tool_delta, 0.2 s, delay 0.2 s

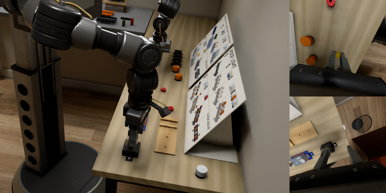R 34 646 767, 0 100 0, -30 0 -95, 59. L 126 702 1402, 1 100 0, -99 1 14, 15. Base. Camera 773, 5 54 84, 100 -9 0

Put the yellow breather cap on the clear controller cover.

R501500501500500500500 L597505492499500500494 B500500500
